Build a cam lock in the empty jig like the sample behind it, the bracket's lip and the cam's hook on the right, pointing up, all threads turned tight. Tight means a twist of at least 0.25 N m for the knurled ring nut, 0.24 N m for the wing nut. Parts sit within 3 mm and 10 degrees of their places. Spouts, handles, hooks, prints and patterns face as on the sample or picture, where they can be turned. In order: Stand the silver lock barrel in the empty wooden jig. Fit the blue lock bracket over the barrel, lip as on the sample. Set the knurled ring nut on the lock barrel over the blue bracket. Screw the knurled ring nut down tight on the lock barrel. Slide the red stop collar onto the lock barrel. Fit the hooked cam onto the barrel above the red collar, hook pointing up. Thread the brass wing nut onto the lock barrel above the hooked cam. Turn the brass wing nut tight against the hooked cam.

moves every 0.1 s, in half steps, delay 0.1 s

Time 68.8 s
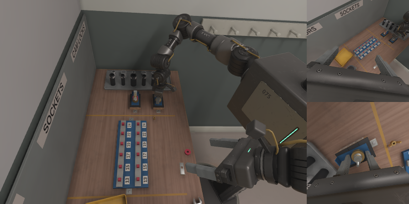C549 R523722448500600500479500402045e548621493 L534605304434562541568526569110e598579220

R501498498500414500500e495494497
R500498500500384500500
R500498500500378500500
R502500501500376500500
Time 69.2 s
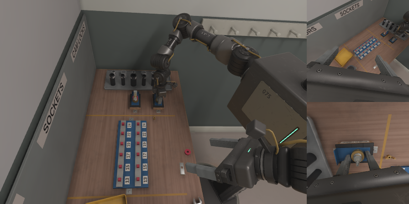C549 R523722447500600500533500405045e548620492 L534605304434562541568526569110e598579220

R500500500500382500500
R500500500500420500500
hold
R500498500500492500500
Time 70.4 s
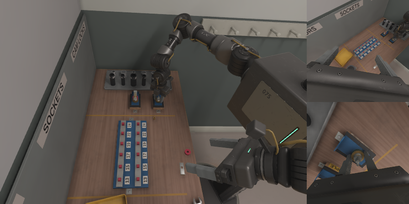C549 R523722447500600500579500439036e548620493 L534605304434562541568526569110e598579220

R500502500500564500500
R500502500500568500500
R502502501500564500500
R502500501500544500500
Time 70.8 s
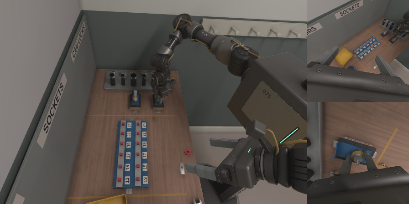C549 R523722448500600500549500413037e548621493 L534605304434562541568526569110e598579220

hold
hold
hold
R500500500500522500500
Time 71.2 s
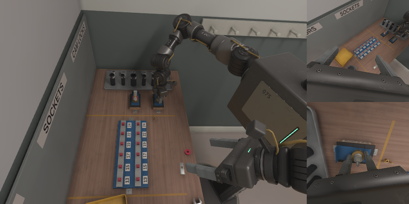C549 R523722448500600500537500407036e548621493 L534605304434562541568526569110e598579220

R500500500500546500500e493494496
R500500500500562500500
R498500499500566500500
R500500500500568500500
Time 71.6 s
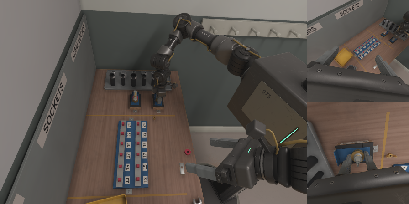C549 R523722448500600500511500401037e548620492 L534605304434562541568526569110e598579220

R500500500500562500500
R501500498500544500500
hold
hold
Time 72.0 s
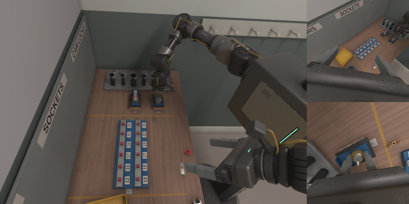C549 R523722448500600500478500402036e548620492 L534605304434562541568526569110e598579220

hold
R500500500500502500510
R500500500500502500509
hold
hold
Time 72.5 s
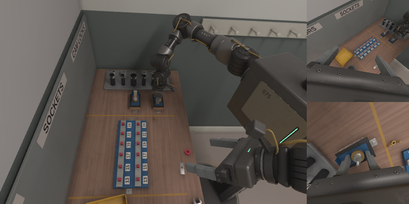C549 R523722448500600500477500403045e548620492 L534605304434562541568526569110e598579220

R500500500500492500500
R500498500500454500500
R500498500500412500500
R502498501500384500500
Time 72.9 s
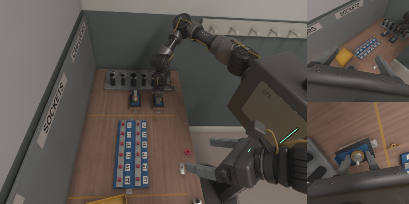C549 R523722448500600500493500400045e548620492 L534605304434562541568526569110e598579220

R503500499500374500500
R501498498500374500500
R500498500500382500500
R498498499500420500500
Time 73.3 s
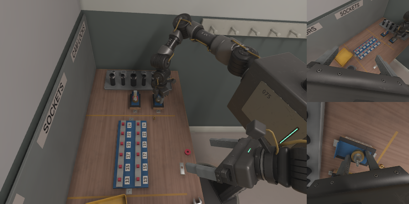C549 R523722447500600500567500425045e548621493 L534605304434562541568526569110e598579220

R500500500500462500500
hold
R500500500500500500472
hold
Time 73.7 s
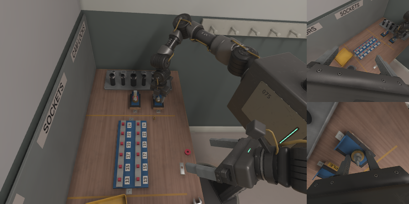C549 R523722447500600500584500445045e548621493 L534605304434562541568526569110e598579220

hold
hold
R500500500500504500500
R500500500500522500500e497496498
R502500501500544500500
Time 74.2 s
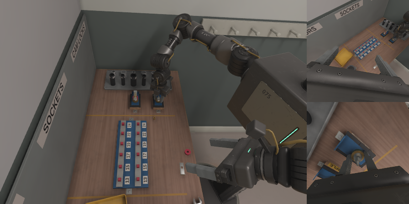C549 R523722447500600500583500444037e548621493 L534605304434562541568526569110e598579220

R500500500500560500500
R500500500500564500500
R500502500500566500500
R502502501500564500500
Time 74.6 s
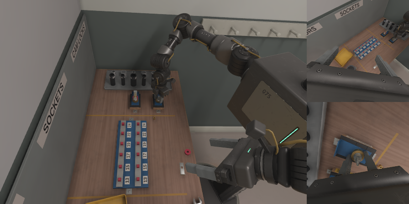C549 R523722447500600500559500419037e548620492 L534605304434562541568526569110e598579220

R502500501500544500500
hold
hold
R500500500
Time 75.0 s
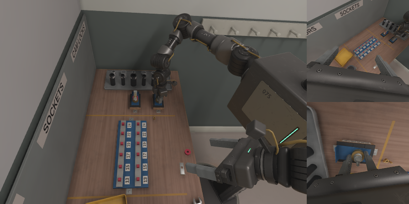C549 R523722448500600500537500407036e548621493 L534605304434562541568526569110e598579220

hold
R500500500500506500500
R500500500500518500500
R500500500500522500500
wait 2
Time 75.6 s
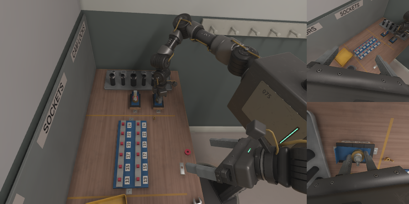C549 R523722448500600500530500405036e548621493 L534605304434562541568526569110e598579220

R500500500500504500500
hold
hold
R500500500500512500500
R500500500500520500500
